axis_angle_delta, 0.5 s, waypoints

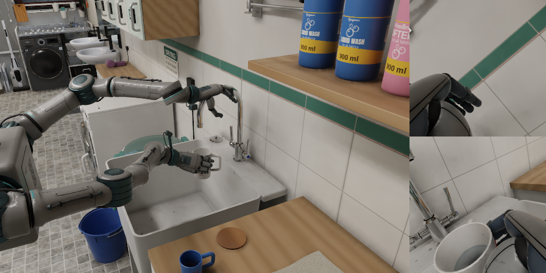R 714 188 922, 64 55 -54, 65 -76 -1, 70, tips 14 5 123, 21 91 122, 4 89 123, -13 86 119, -28 86 105. L 790 111 1168, 62 5 -78, -78 -6 -62, 60, tips 15 -10 122, 21 -85 123, 4 -85 123, -12 -86 120, -27 -87 105. Camera 310 -896 1593, 32 84 -44, 93 -37 -3

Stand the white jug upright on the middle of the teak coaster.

right position: -2.6 -14.5 5.9; rotation: 0.23 -0.22 0.95 4.0; gripper: 5.5; thumb: 0.2 3.2 -0.6; index: 0.0 -1.8 0.1; middle: 0.0 -0.9 -0.1; ring: 0.0 -0.4 0.0
left position: -15.3 3.2 1.4; rotation: -0.06 0.85 0.52 6.4; gripper: 6.0; thumb: 0.0 0.0 0.0; index: 0.0 0.0 0.0; ring: 0.0 0.0 0.0
